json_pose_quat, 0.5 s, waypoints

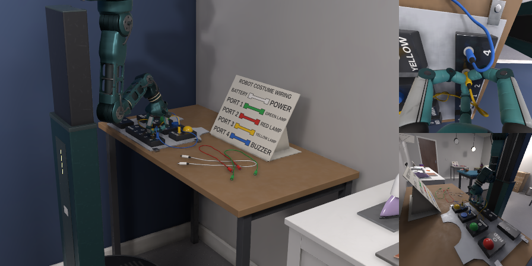R 274 97 43, -13 10 -99, -91 39 16, 6, tips 0 -8 132, 12 7 138, -10 6 137. Base. Camera -753 -1921 825, 50 80 -33, 85 -53 0
{"arm": {"position": [0.274, 0.097, 0.043], "rotation": [0.026, 0.549, -0.832, -0.079], "gripper": 0.006, "thumb": [0.000, -0.008, 0.132], "index": [0.012, 0.007, 0.138], "middle": [-0.010, 0.006, 0.137]}, "base": [0.000, 0.000, 0.000]}

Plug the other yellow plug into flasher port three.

{"arm": {"position": [0.275, 0.096, 0.035], "rotation": [0.040, 0.547, -0.830, -0.098], "gripper": 0.000, "thumb": [0.000, -0.001, 0.127], "index": [-0.004, -0.006, 0.123], "middle": [0.005, -0.007, 0.123]}}
